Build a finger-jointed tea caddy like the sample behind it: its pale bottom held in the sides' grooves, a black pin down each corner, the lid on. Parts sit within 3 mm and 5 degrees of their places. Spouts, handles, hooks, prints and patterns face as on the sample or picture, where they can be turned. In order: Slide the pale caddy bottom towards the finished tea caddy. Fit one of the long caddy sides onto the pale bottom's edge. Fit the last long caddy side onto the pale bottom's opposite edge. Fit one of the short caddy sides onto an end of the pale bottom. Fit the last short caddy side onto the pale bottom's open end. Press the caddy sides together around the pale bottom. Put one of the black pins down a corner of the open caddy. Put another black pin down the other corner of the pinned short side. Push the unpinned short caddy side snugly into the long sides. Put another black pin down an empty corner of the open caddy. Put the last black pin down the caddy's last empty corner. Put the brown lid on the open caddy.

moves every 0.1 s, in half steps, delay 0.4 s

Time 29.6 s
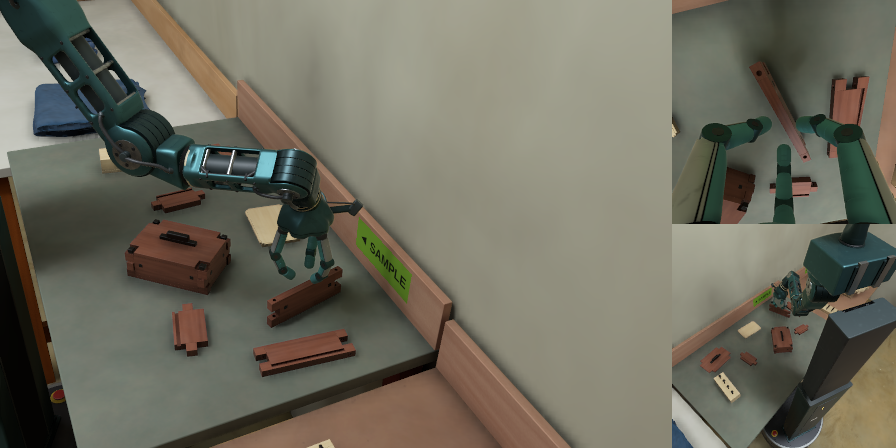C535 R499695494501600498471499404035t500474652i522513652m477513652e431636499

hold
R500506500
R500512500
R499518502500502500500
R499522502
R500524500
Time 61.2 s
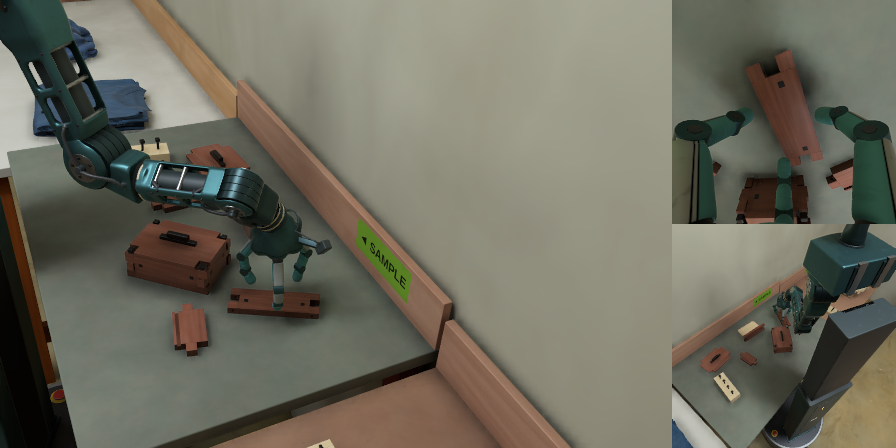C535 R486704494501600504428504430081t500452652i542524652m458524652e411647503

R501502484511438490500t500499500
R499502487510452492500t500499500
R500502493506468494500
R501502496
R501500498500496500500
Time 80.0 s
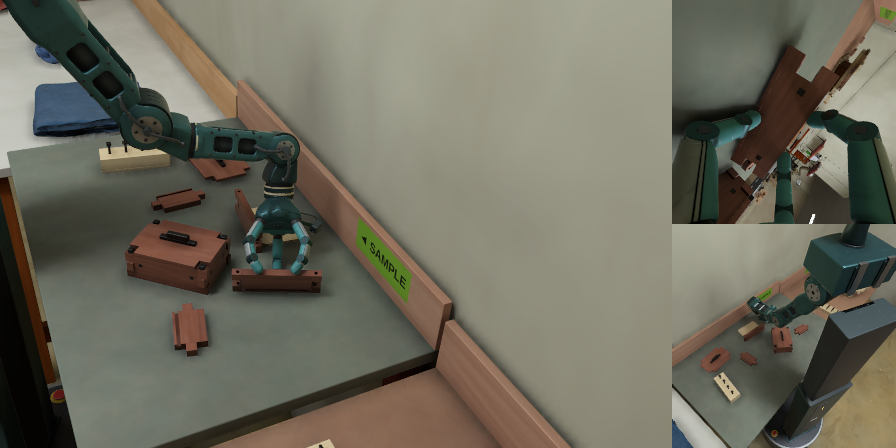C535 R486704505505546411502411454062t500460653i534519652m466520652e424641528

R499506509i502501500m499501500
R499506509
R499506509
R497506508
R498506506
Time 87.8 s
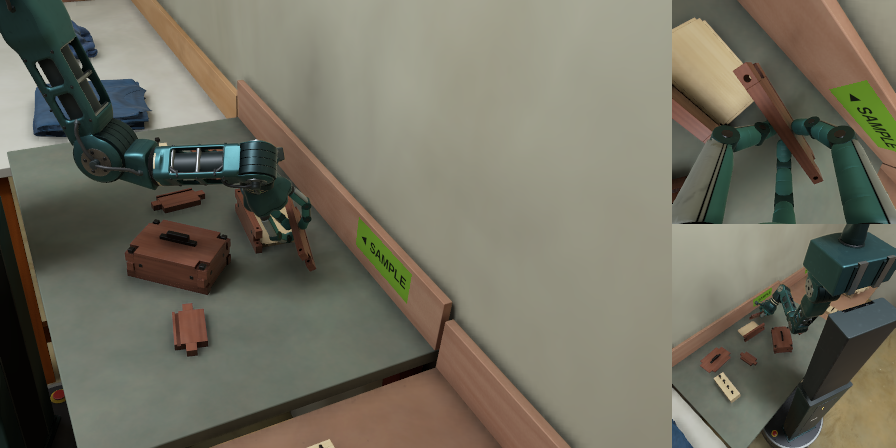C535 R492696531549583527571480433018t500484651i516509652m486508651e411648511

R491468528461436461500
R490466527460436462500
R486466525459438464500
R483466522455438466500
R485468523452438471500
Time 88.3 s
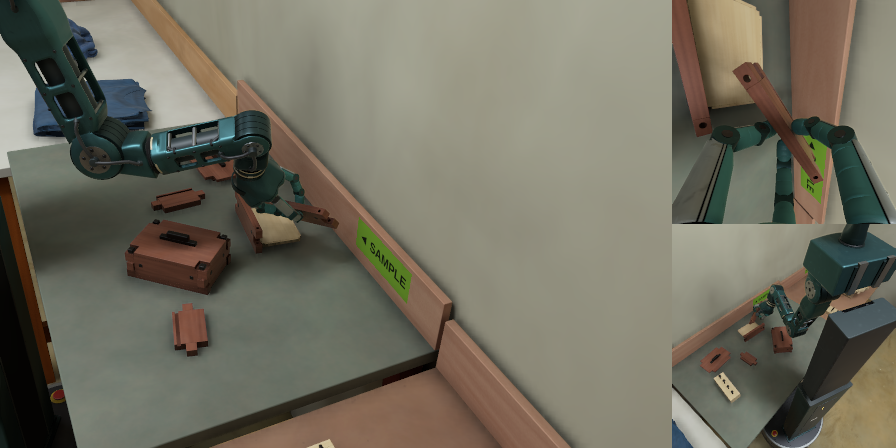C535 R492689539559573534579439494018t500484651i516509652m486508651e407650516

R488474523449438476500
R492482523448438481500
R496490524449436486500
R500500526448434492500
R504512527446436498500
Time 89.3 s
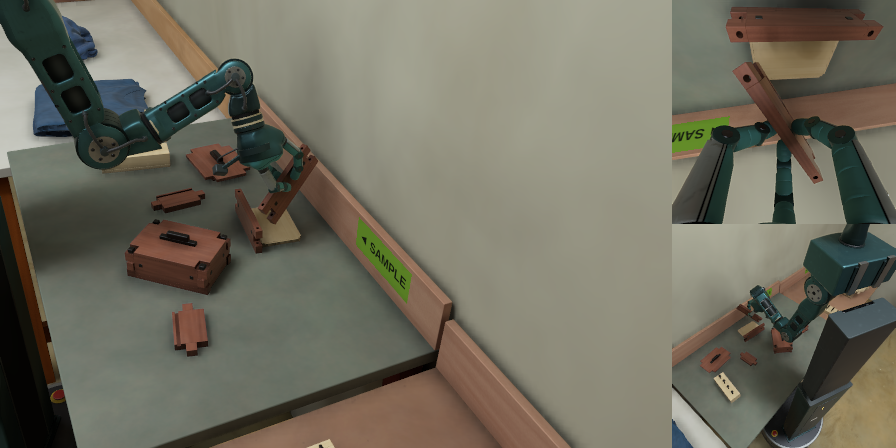C535 R488682552540586530494469595018t500484651i517510652m486508651e407649526

R525552531463436528500
R524552530470440528500
R518540524479454525500
R512526515486470517500
R505512508495486508500
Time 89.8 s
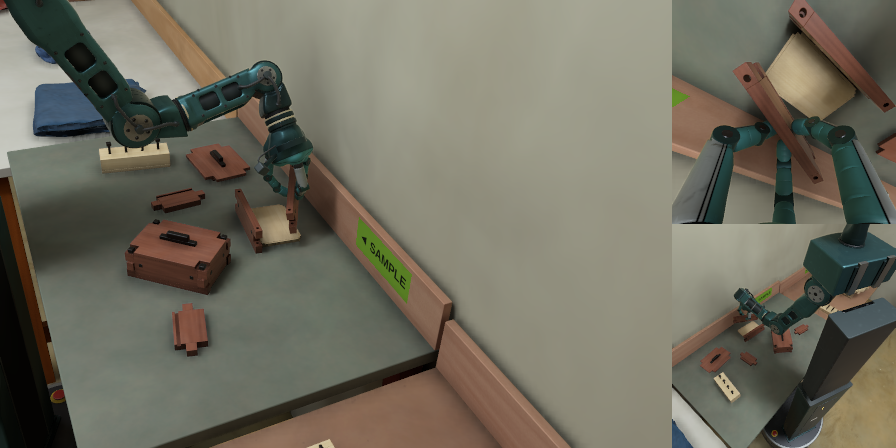C535 R493695560509599508441498581018t500484651i517510652m486508651e420641537

hold
R498500499501500498500
hold
hold
R500500500500500500500
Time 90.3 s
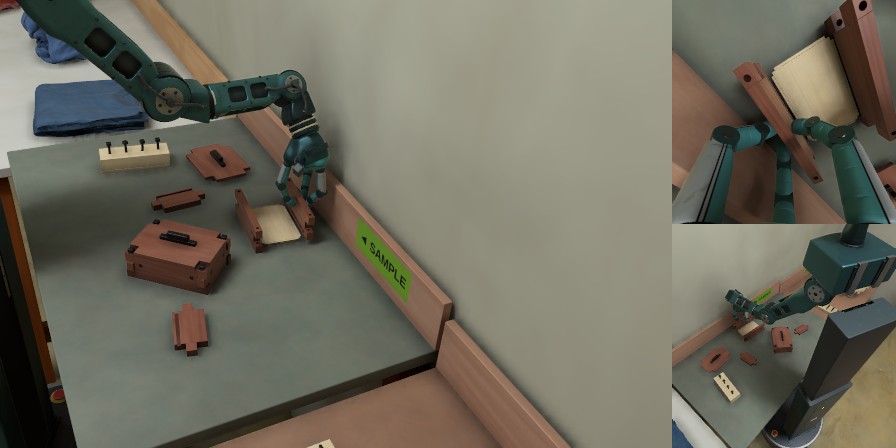C535 R495701563494600497423497564018t500484651i517510652m486508651e429634543

hold
hold
R498510499502500497500
R495520497505500496500
R495518497505500496500
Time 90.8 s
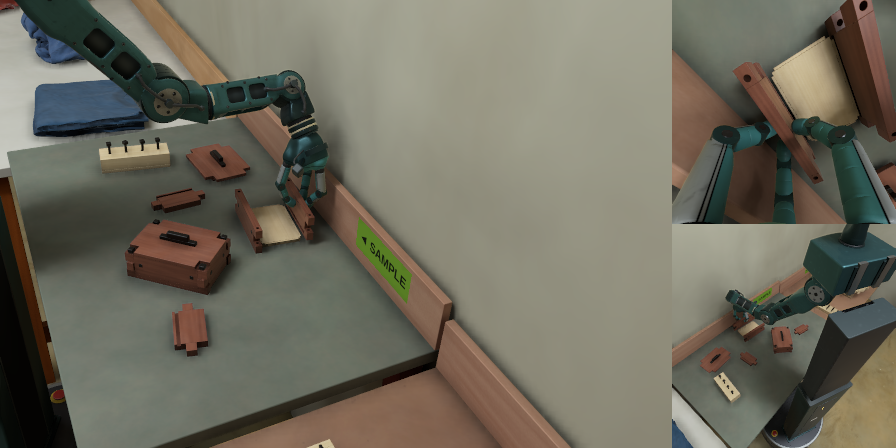C535 R495701563495600497423498564018t500484651i517510652m486508651e428634542

R497510498
R497504501t500500499i496498498m501500499
Rt500495501i501501500m496502501
R500502500t500492501i504502501m493504502
R500502500i505503501m493504502
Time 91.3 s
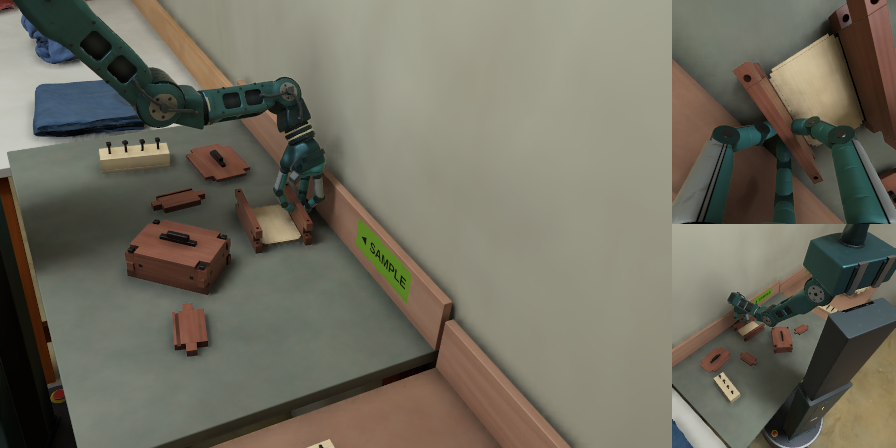C535 R495704563497600500423498563018t500484651i517510652m486508651e426636541

hold
Ri502501500
hold
hold
R500490500t500498500i502501500m498501500
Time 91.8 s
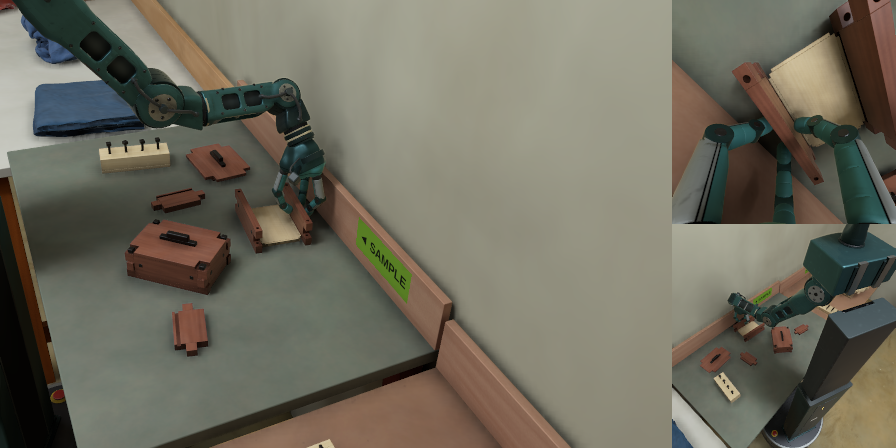C535 R494705563497600500423498563031t500476652i521512653m479512652e426636541

R500480500
R496464499500498500500
R484452502500494500500t500497500i502501500m498501500
R459448504503486502500t500492500i507504500m493504500
R430452509505480503500t500488500i511506500m490506500
R399460513509470504500i509505500m491505500
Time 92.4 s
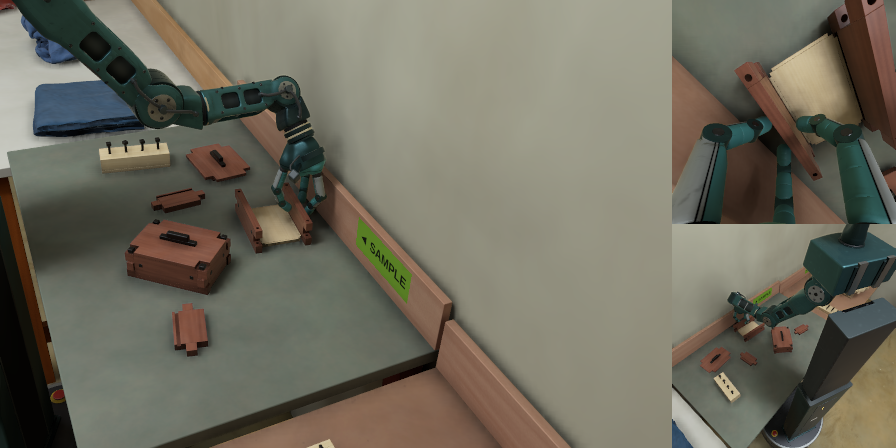C535 R494702563497600500423498563036t500474652i523513652m477513653e425637540

R378472516511462502500
R367490514512460503500
R367508514512460503500
R371528514512460503500
R376544515512460503500
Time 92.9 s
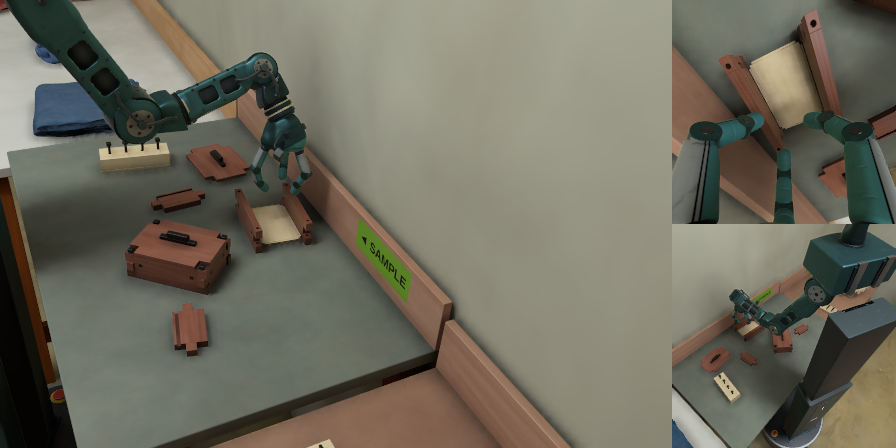C535 R478690565496600504413494548059t500462652i533519653m468519653e408647534

R383556515512464500500
R396558513512468500500
R420548510509476501500
R449532505506484502500
R476516504
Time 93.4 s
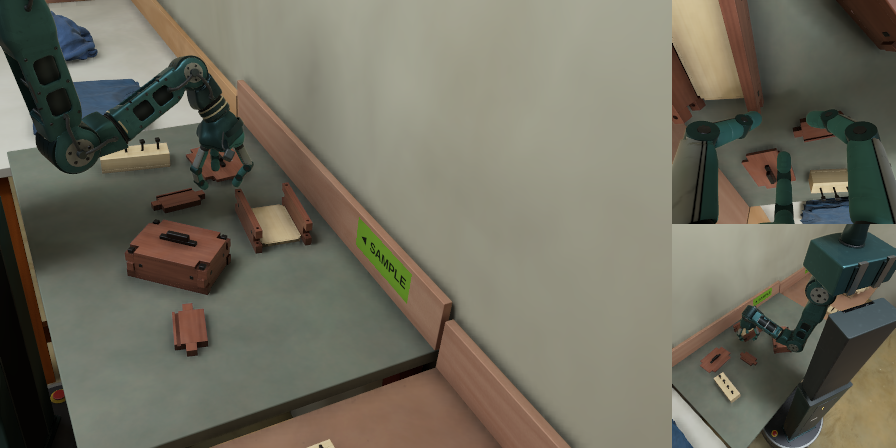C535 R444695570492599512401490513061t500461652i534519653m466519653e384653517

R493506503502498501500
hold
R501500498
hold
hold
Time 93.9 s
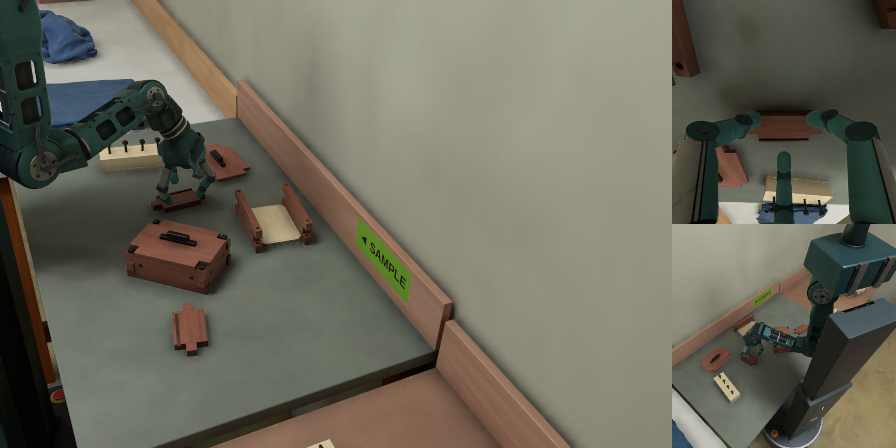C535 R429704572490598516401490497061t500461652i534519653m466519653e378653509

hold
R500508500
R499514502
R499522502
R499524502
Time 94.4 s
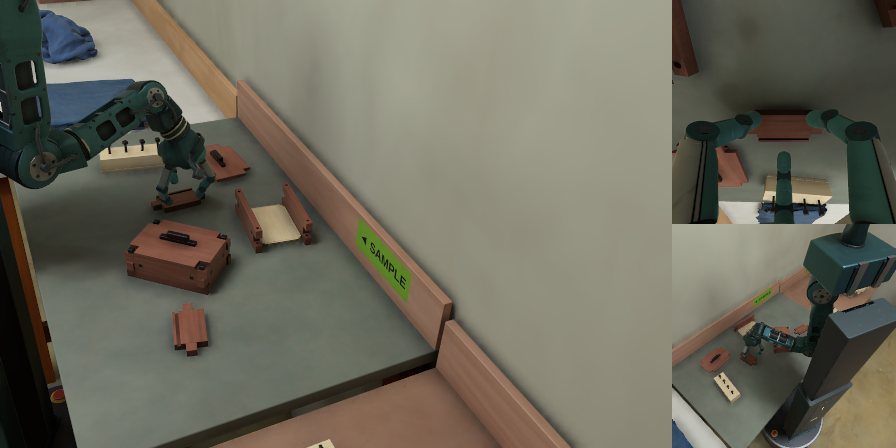C535 R429704572490598517401490497061t500461652i534519653m466519653e378653509

R499524502503500499500
R500520500
R500514500500500500500
R500508500
R500504500
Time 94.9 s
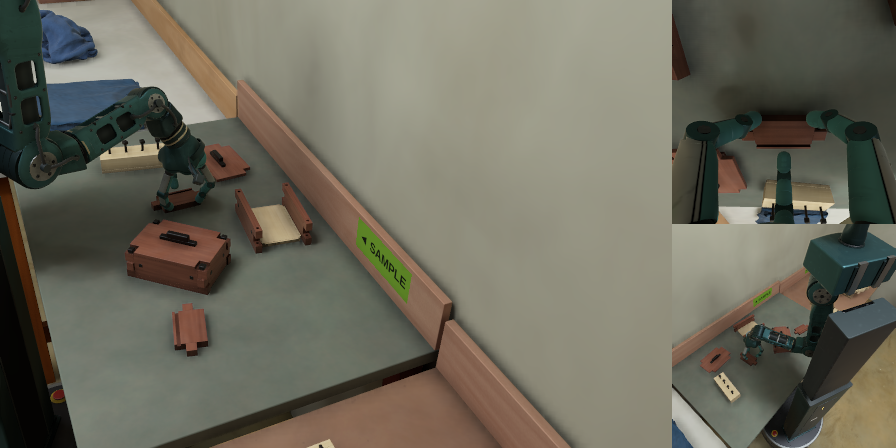C535 R428709572490598517401490497061t500461652i534519653m466519653e378653509

hold
Rt500505500i495497500m505497500
Rt500511500i490494500m510494500
Rt500502499i496498499m504498499
Rt500506498i492496497m510494497
Rt500506498i492496497m511494497
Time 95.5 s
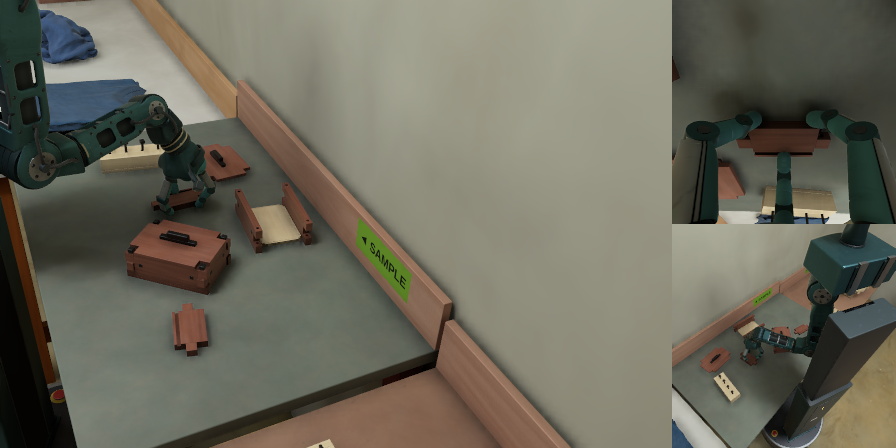C535 R428711572490598517401490497060t500462652i533519652m467519653e378653509

hold
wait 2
R500500500
R500494500
R498484499498500496500
R498476499494498491500
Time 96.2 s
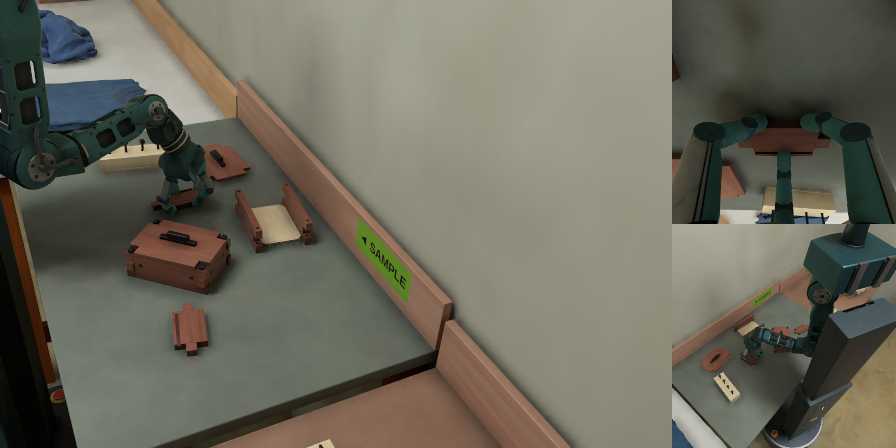C535 R429711572489598518401490497049t500469652i527516651m469518653e377653509

R494474498486492481500
R492474497477486469500
R486476496466482457500
R484478495459480449500
R486482496454480449500
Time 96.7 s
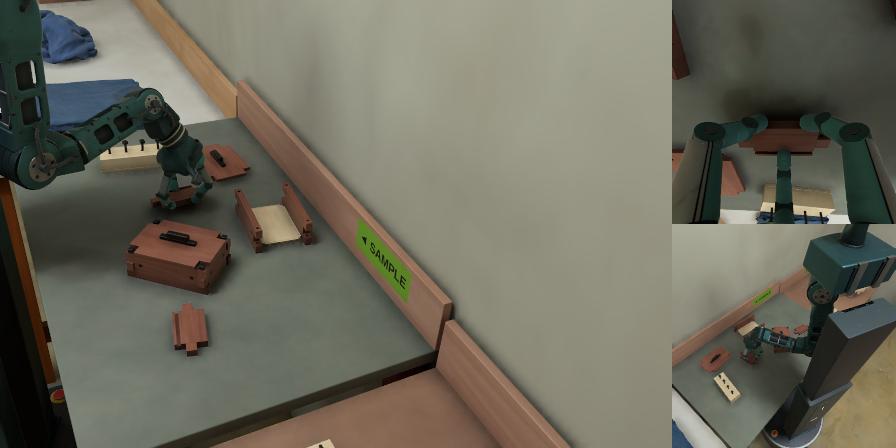C535 R428707572496599512400497495048t500469652i526515651m468518653e378653508

R487486494452480450500
R487490494449480450500
R487492494448482452500
R487496494447484456500
R489498495451488461500
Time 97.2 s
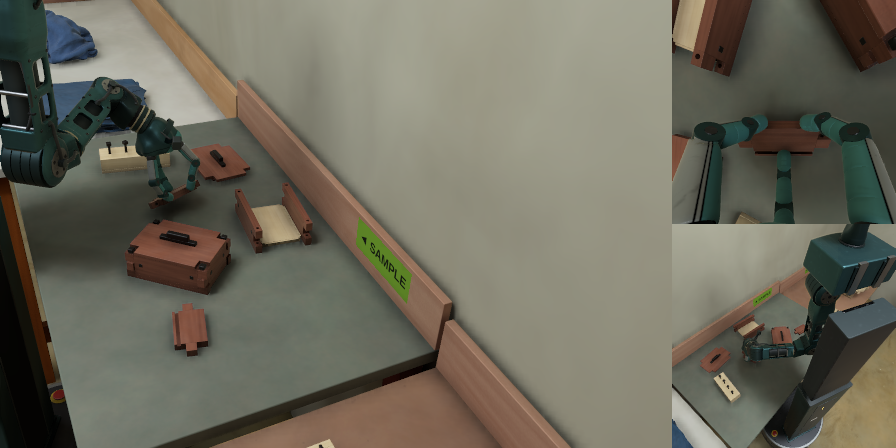C535 R426702569539590480410532472048t500469652i526515651m468518653e382653510

R491500496462492471500
R495500497474494481500
R498500496487498491500
hold
hold
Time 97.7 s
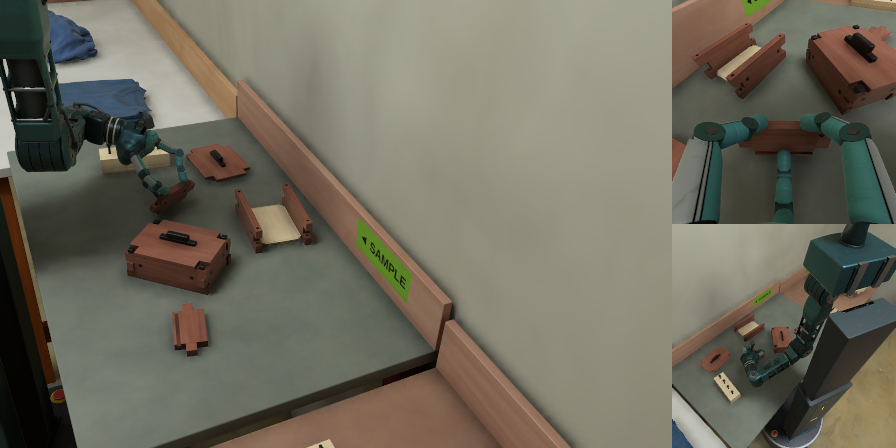C535 R424700567571554455430545444048t500469652i526515651m468518653e381653523

hold
hold
R502512501501500503500
R503522499501498506500
R502522501501498506500
R500516500i495497499
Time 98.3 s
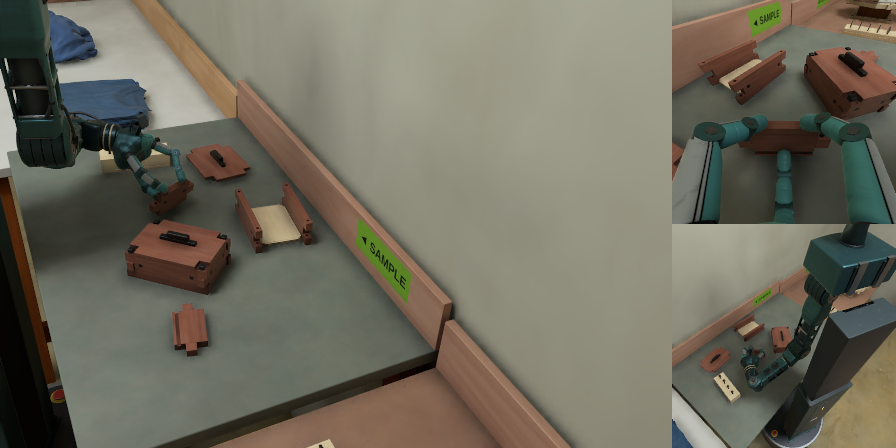C535 R423699567574548452433544440048t500469652i526515651m468518653e380653524

R500512500t500501500i498499500m508495498
R500512500t500497501i503501501m503498499
Rt500494501i505503501m499501499
R500512500t500494501i505503501
R498510503t500494501i505503501m497501500
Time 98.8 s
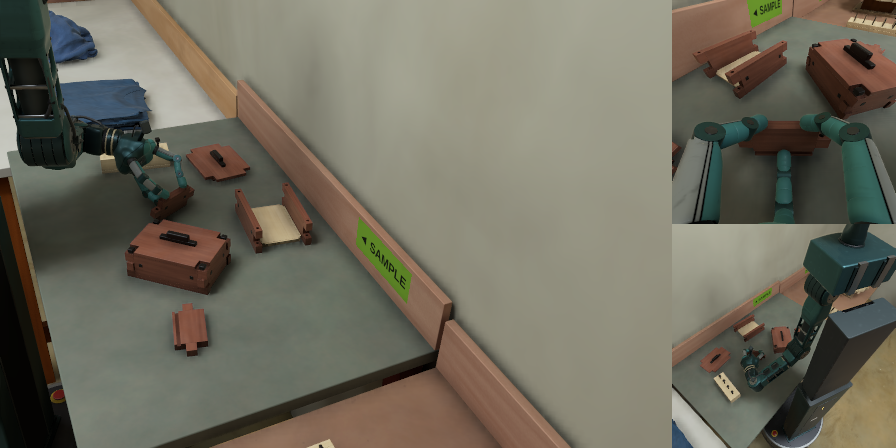C535 R424703567573550453432542440048t500469652i526515651m469518653e380652525

R496508507t500495500i504502500
R493506507t500496500
R491506506
R492506505
R493506503t500502500i497498499m503498499
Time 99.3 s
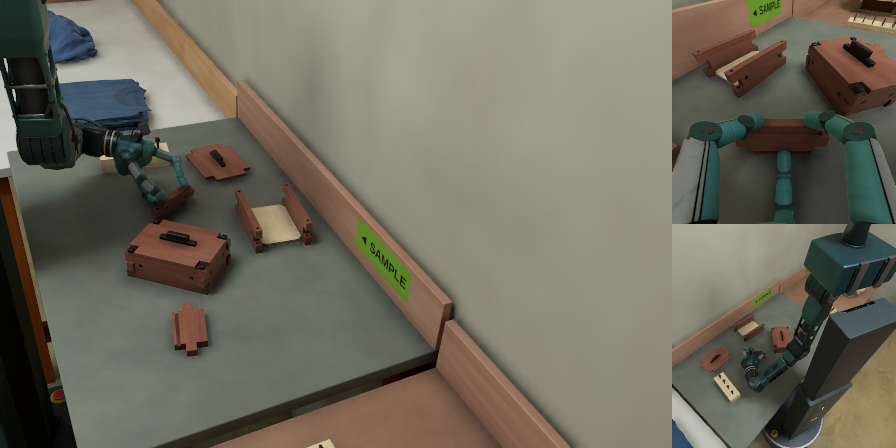C535 R423704567573550453432543440058t500463652i533519653m468518652e380652526

Rt500506499i492495498m508496498
hold
hold
Rt500505499i491495498
hold
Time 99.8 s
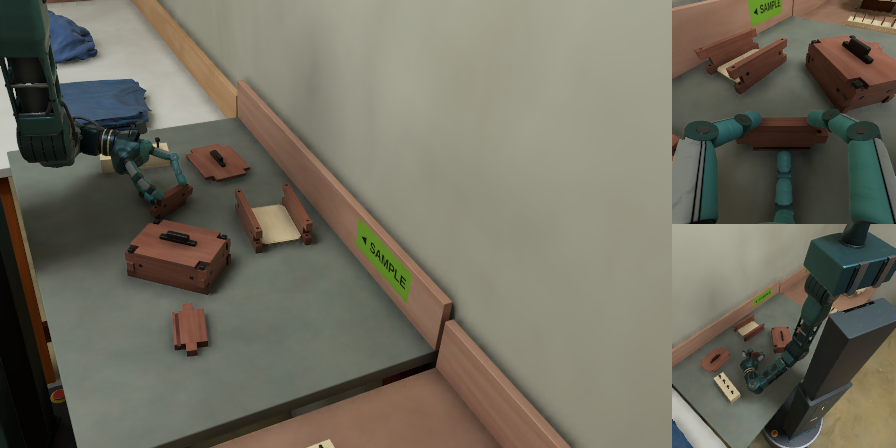C535 R421704568573550453432543440060t500461652i535520652m469518652e379652528

Ri493496499m499501500
Rt500504500m498501501
R500506500t500503500i495497500m497502501
R499506502t500502500
R496504502i496498500m497502501
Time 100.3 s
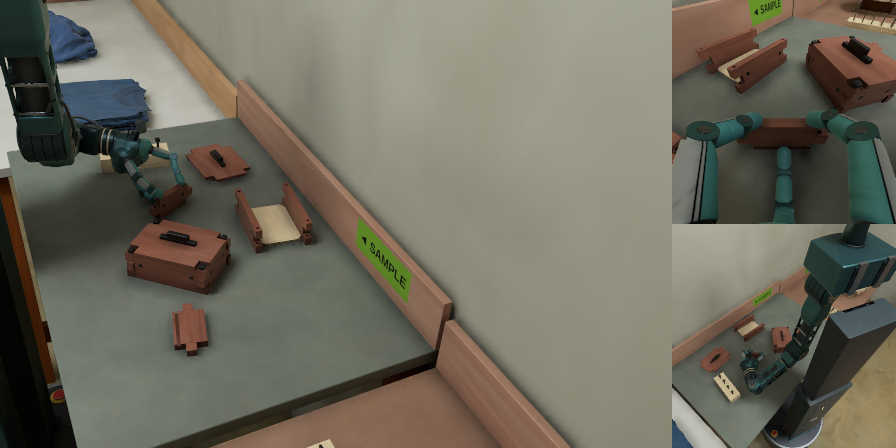C535 R421704569573550453432542440054t500463652i533519652m474515651e379652528

R496502502
R496498502t500501500i497498499m498501500
R496492502m498501500
R493484503502500501500i499499500
R493476503504500505500t500502500i498499500m502499500
R497472501511500517500t500505499i494497499m506496499
R505474496521502530500t500504500i497498500m503498500
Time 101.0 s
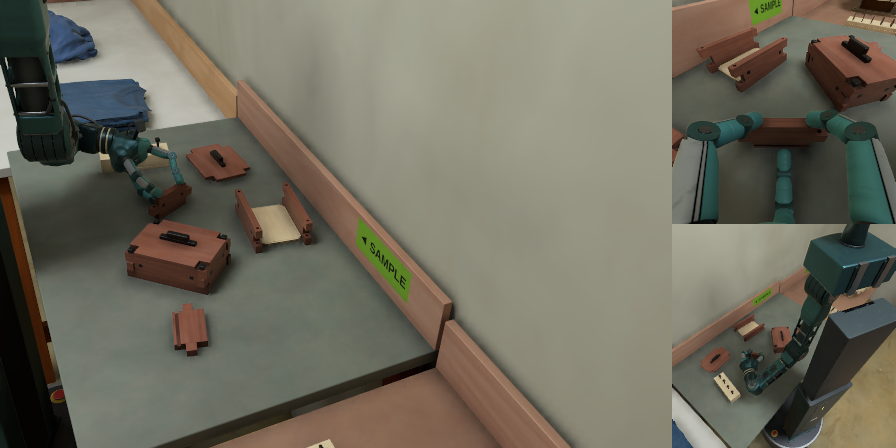C535 R420703569573550453432542440055t500463652i532518652m470517652e379652528

R513480492530502546500t500504501i497498501m503498501
R518486488535500556500t500503501i497499501m503499501
R520488487539500561500t500504500i496498500
R520490487542500561500t500502499i498499499
R519490489541500558500t500505499i494497498m506497498
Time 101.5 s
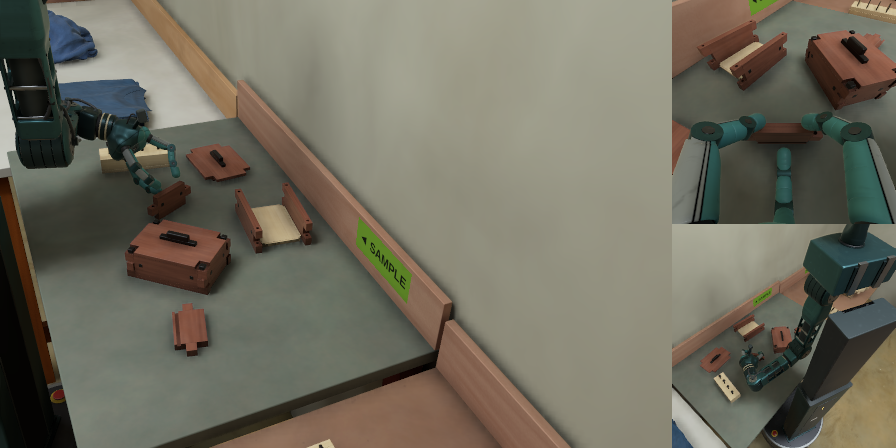C535 R419698570563566459425537445046t500468652i527516652m473515652e382653518

R517492489536500552500t500500501i499500500m501500500
R510494495521500533500t500503499i496498499m504498498
R503498499508500513500t500500501i501501501m499501501
Rt500503499i498499499m503498499
Rt500505498i495497498m505497498
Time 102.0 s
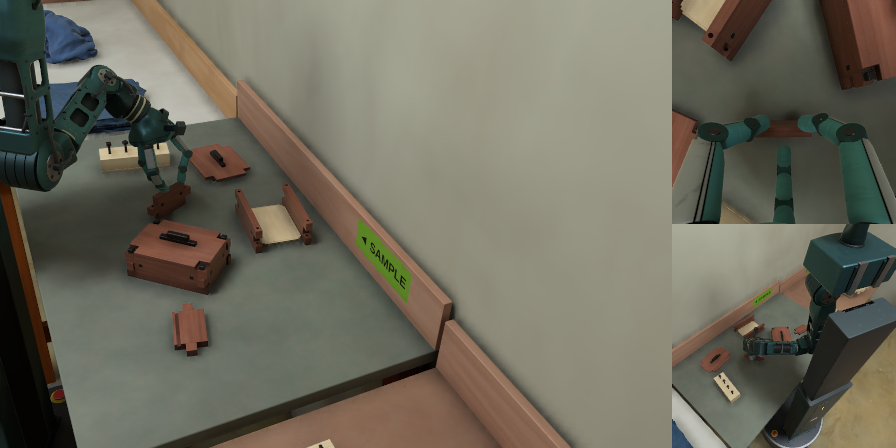C535 R423696567517598489412510453035t500473652i522513651m478513652e378652503

Rt500499500i501501501m498501501
R500500500500500500500t500498501
R502502501502500504500
R502506504505500508500
R501510506508500510500
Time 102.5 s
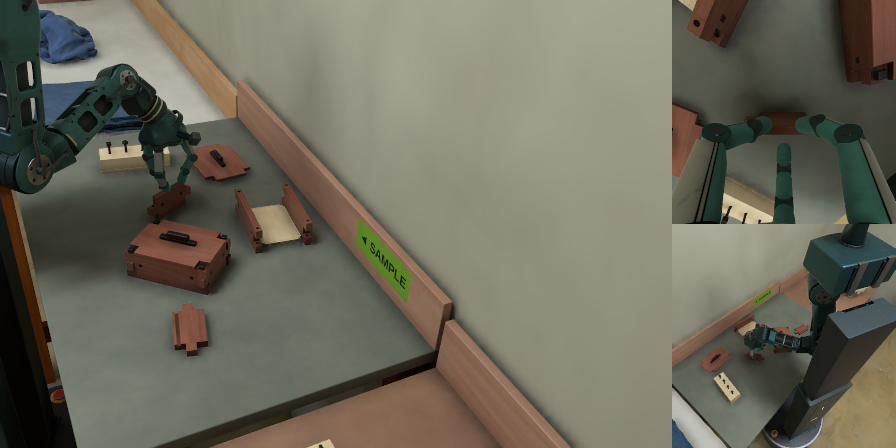C535 R424696567507600496411504454028t500477651i519511650m482511650e376652503

R499514504506498509500
R499516502503498507500
R500516500
R500518500
R500520500
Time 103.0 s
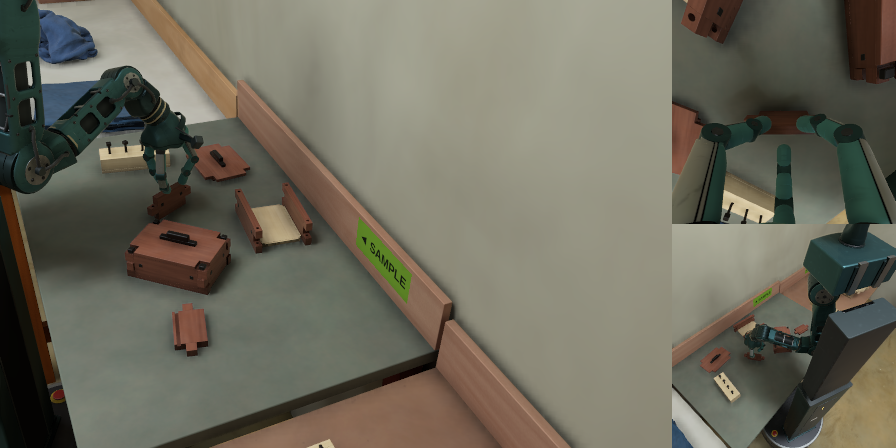C535 R424697568501600500411501454036t500474652i523513652m477513653e376652503

R500518500
R500518500
R500514500
R500508500
hold
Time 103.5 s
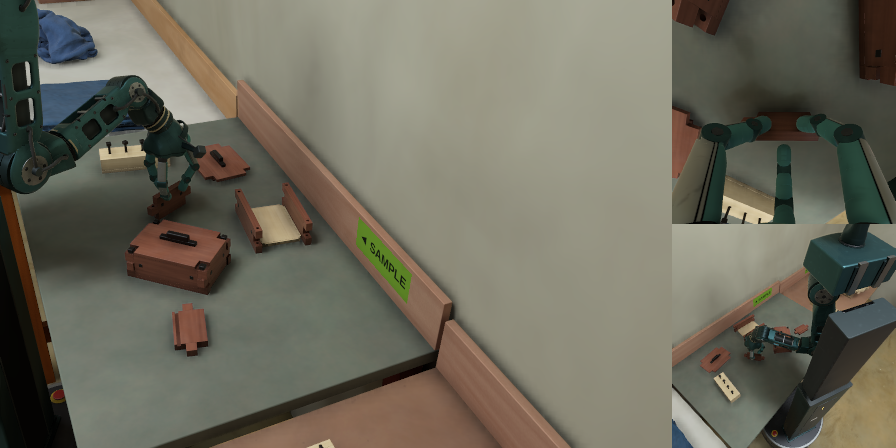C535 R424702568499600500412499453036t500474652i523513652m477513653e375652503

hold
R500500500t500502500i498499500m503498500
Rt500505500i496498500m505497500
hold
Rt500505500i496497500m505497500
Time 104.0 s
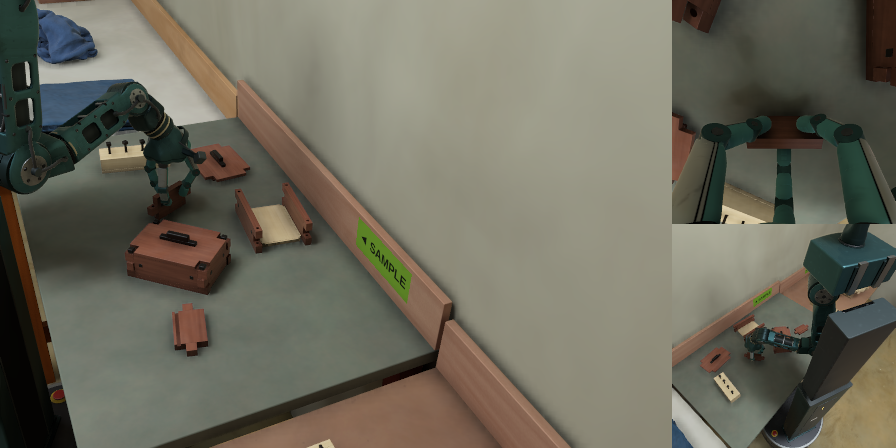C535 R424704568499600500412500453036t500474652i523513652m477513653e375652503

Rt500505500i496498500
Rt500503499i496498498m504498498
Rt500505498i493496497m508496496
hold
hold
Ri495497498
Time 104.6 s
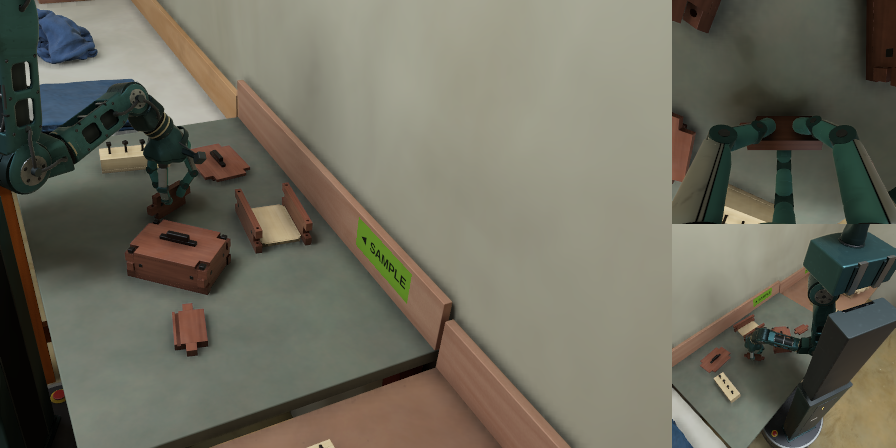C535 R424704568500600500412500453022t500481652i517510653m483510653e375652503

hold
hold
R500494500t500503499
R501486498
R508474495500502500500
R517460489498506499500
